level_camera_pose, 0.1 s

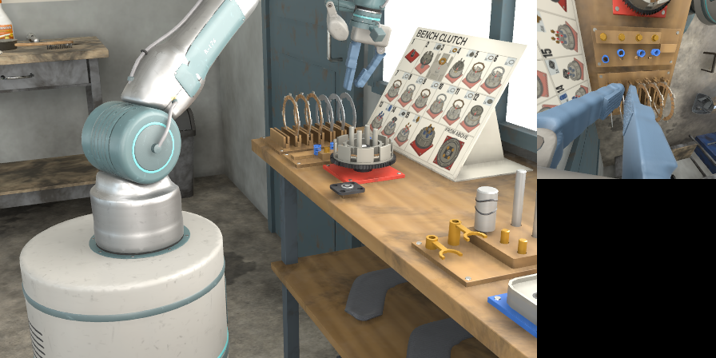R 186 293 1578, -21 98 0, -98 -21 -3, 6. Base. Camera 437, -1 31 95, 100 3 0
R547573645479598500402479497006 B500500500

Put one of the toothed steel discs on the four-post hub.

R546574658494600499403494478008
